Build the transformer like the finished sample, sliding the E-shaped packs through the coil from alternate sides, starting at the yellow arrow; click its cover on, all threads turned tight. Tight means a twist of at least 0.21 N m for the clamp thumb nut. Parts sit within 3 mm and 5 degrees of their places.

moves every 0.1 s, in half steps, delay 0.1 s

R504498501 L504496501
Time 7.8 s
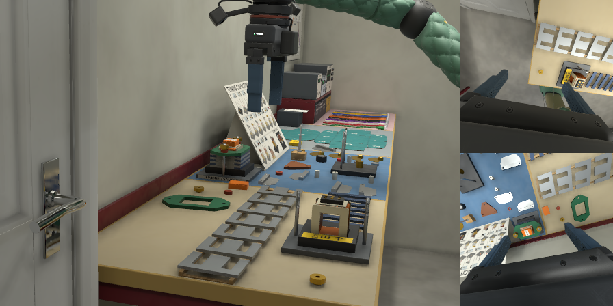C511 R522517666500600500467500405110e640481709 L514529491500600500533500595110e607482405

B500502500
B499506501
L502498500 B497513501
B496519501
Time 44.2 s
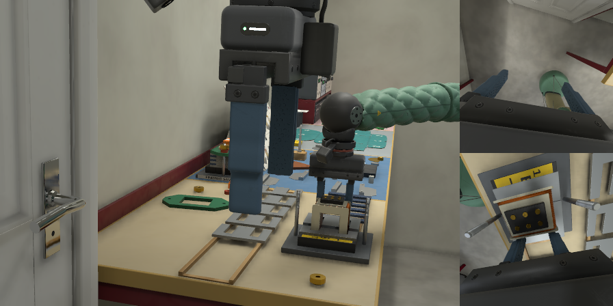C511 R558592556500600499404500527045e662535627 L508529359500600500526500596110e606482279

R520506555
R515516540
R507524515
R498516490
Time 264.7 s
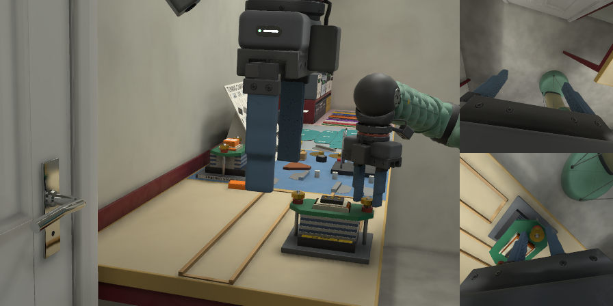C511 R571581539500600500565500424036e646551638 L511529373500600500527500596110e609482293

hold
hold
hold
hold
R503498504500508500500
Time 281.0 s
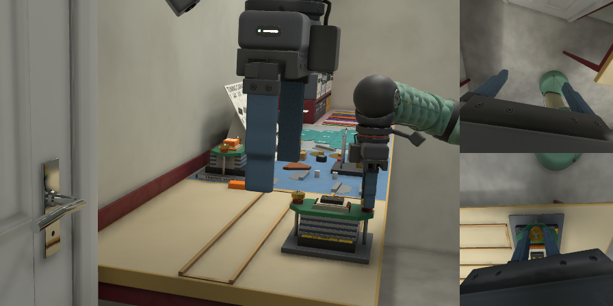C511 R571582539501600500483500401026e646549638 L511529373500600500527500596110e609482293

R502498502500614500500
R502498502500612500500e499484496
R502496502502610500500
R502496502502612500500
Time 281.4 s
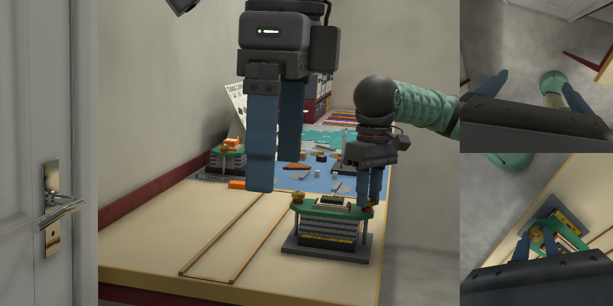C511 R571582539500600499416500446026e648546638 L511529373500600500527500596110e609482293

R502496502500614500500e500488498
R500496502500612500500
R500496502500612500500
R500496502500610500500e495488495
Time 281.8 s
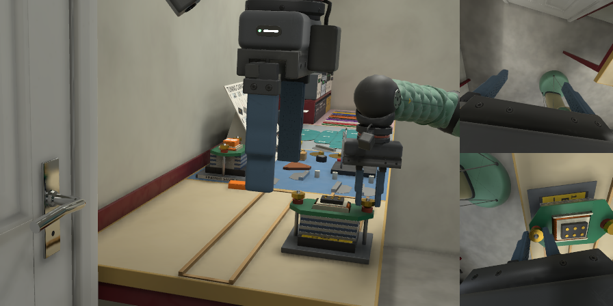C511 R571582539500600499403500525026e649543638 L511529373500600500527500596110e609482293

R500496502500614500500
R500496502500612500500
R500496502500614500500e497486496
R500496502500610500500
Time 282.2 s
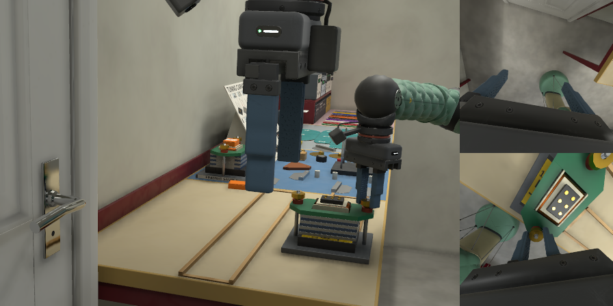C511 R571582539500600500453500588026e649541638 L511529373500600500527500596110e609482293

R500496502500610500500
R500496502500610500500e498488498
R500496502500610500500
R500496502500610500500e497484496
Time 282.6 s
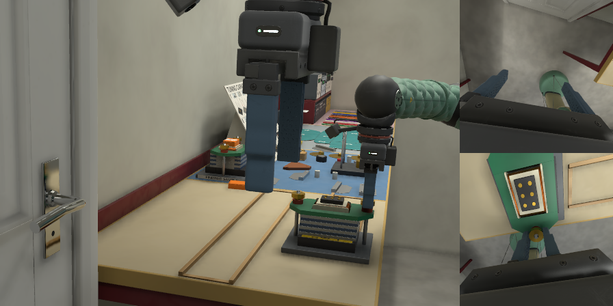C511 R571582539500600500532500595026e650538637 L511529373500600500527500596110e609482293

R500496502500612500500
R500496502500610500500
R500496502500612500500e498488498
R500496502500612500500
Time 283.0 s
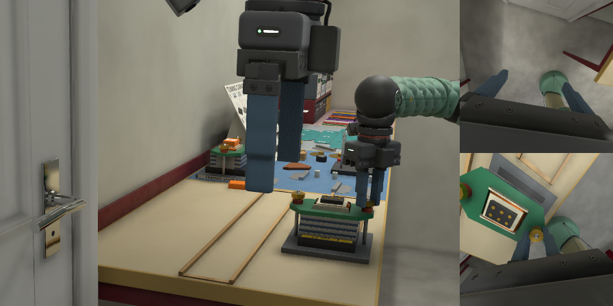C511 R571582539500600500591500541026e651536637 L511529373500600500527500596110e609482293

R500496502500612500500e497484496
R501496504500604500500
R501496504500568500500
hold
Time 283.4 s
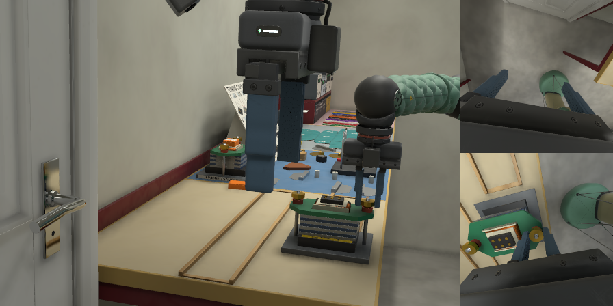C511 R571582539500600500596500473026e651532637 L511529373500600500527500596110e609482293

R500496502500504500500
hold
R500496502500500500510
hold
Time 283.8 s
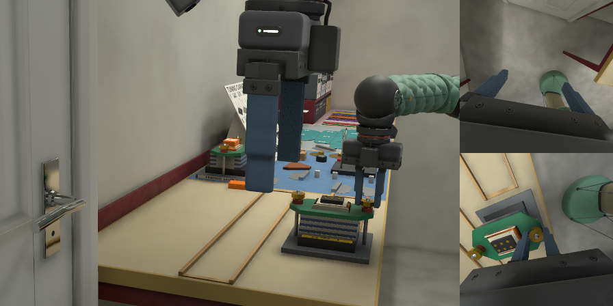C511 R571582539500600500592500462026e651532636 L511529373500600500527500596110e609482293

hold
hold
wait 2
R504498501500492500500
R502500502500454500500e494504499
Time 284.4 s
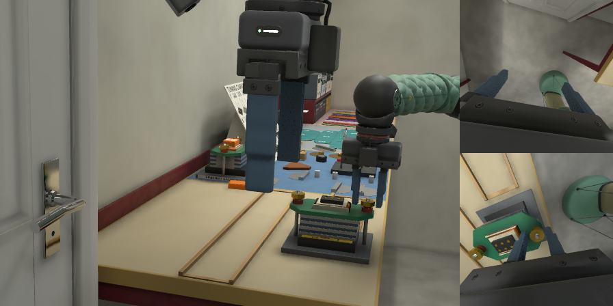C511 R571582539500600500592500462036e651532636 L511529373500600500527500596110e609482293

R502500502500414500500
R502498500500392500500e492512501
R502498500500388500500
R502496500500388500500
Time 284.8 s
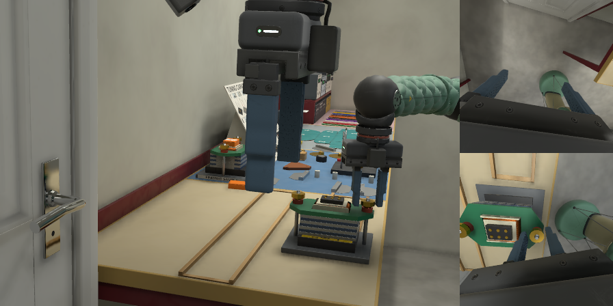C511 R571582540500600500599500514036e651534637 L511529373500600500527500596110e609482293

R502498500498390500500e492516501
R502498502498388500500
R502498502500390502500e494512501
R504500499500386502500
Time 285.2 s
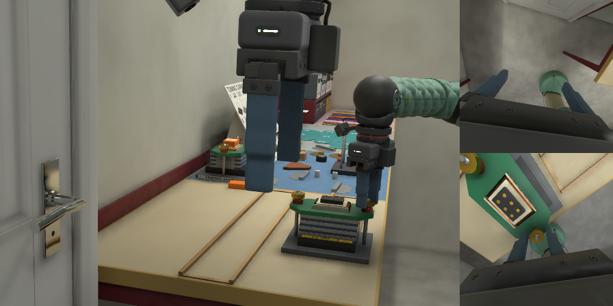C511 R571582540500600500558500582036e650537637 L511529373500600500527500596110e609482293

R502496500500390500500
R502498502500388500500e492512499
R502498500500386500500
R502498500500390500500
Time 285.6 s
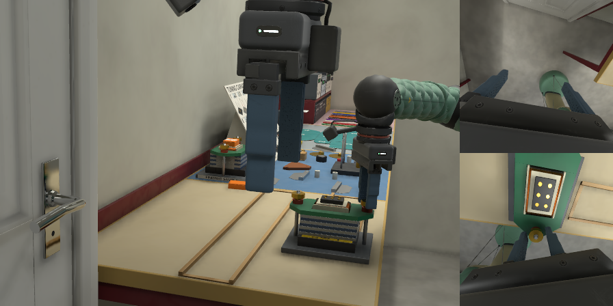C511 R571582540500600500478500598036e650540637 L511529373500600500527500596110e609482293

R502498500500388500500e490514500
R502498502500390500500
R502496502500390500500
R502498502500388500500e492512499
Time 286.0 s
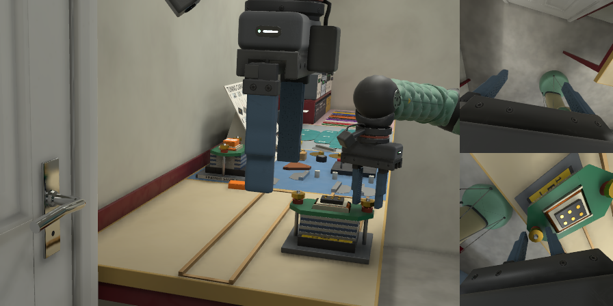C511 R571582539500600500414500551036e649542638 L511529373500600500527500596110e609482293

R502498500500388500500
R502498500500390500500
R502498502500390500500e492514499
R502498502498388500500
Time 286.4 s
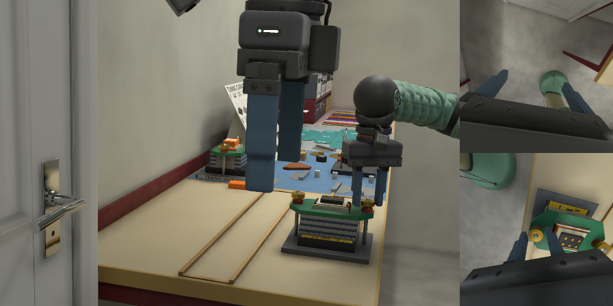C511 R571582539500600500404500471036e647545638 L511529373500600500527500596110e609482293

R504496499498388500500
R504498499500388500500e489512498
R502500502502390500500
R502498502500386500500
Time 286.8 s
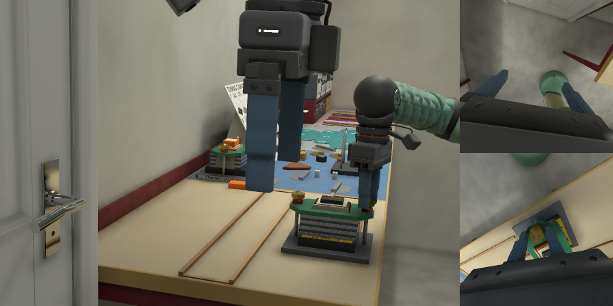C511 R571582539500600500446500416036e647547638 L511529373500600500527500596110e609482293

R502498500500388500500e492512499
R502498500500390500500
R502496500500396500500
R502498502500436500500
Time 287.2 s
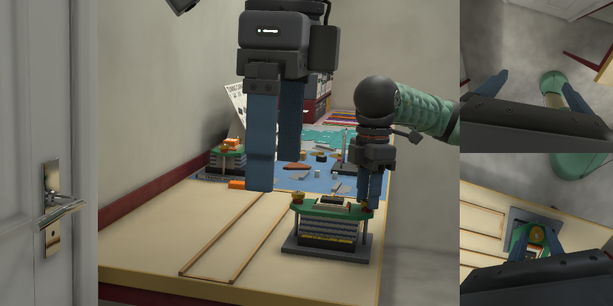C511 R571582539500600500536500407036e646550638 L511529373500600500527500596110e609482293

R502498502500476500500
hold
R502498500500500500463
hold
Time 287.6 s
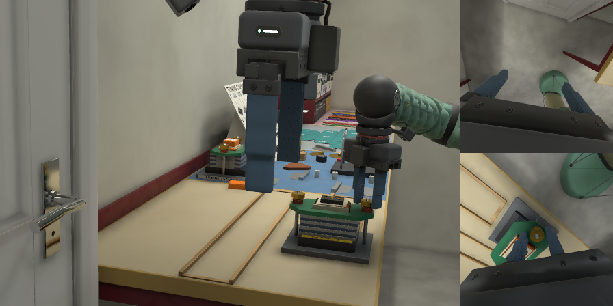C511 R571582540500600500561500421036e646551638 L511529373500600500527500596110e609482293

R502498502
hold
hold
hold
R502498502500508502500
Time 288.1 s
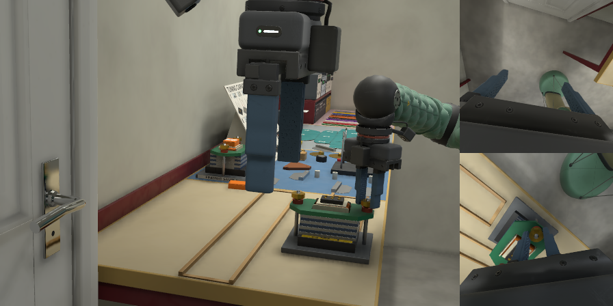C511 R571582539501600500561500421026e646551638 L511529373500600500527500596110e609482293

R502498502500544502500e500490498
R502498502500582500500
R503498504500604500500
R502498502500608500500e500492500
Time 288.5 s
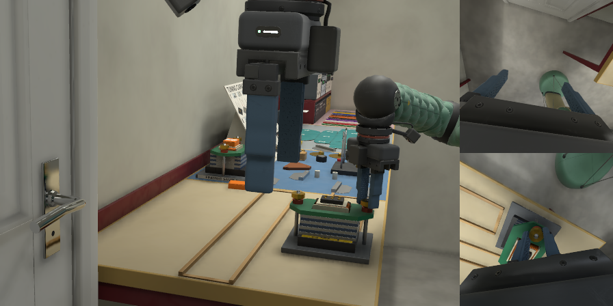C511 R571582539500600500535500406026e646550638 L511529373500600500527500596110e609482293

R502498502500606500500
R502498502500606500500e497486496
R502498502500606500500
R502498502500606500500
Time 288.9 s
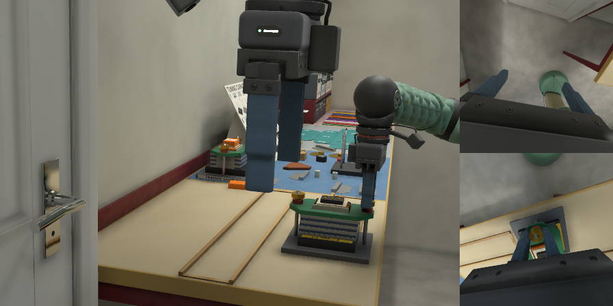C511 R571582539500600500457500410026e647547638 L511529373500600500527500596110e609482293

R502498502500608500500e500488498
R502498502500606500500
R502496502500604500500
R502496502500608498500e498490498
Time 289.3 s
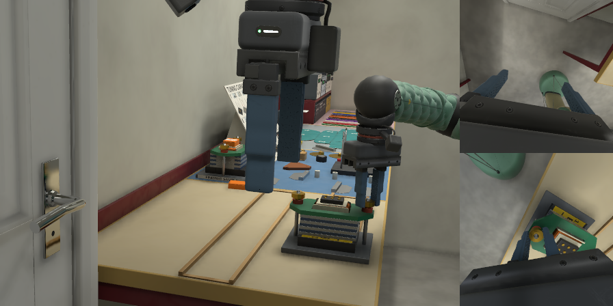C511 R571582539500600500406500465026e648545638 L511529373500600500527500596110e609482293

R500496502500608498500
R500496502500606500500
R500496502502608500500e495486497
R500496502500608500500
